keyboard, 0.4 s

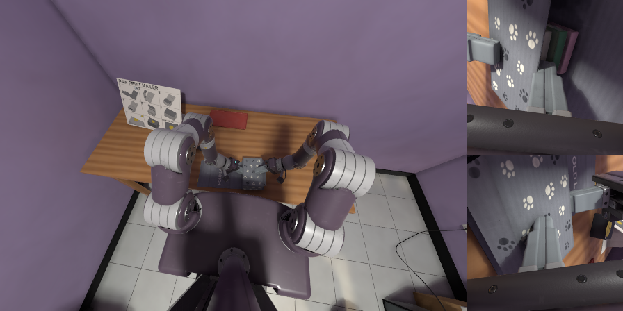R 133 796 337, -78 63 4, -63 -78 3, 0. L 55 825 343, 74 67 -5, -67 74 3, 0. Base. Camera 1594, 0 88 48, 100 0 0

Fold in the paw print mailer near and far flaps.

L> a15 f5 w1
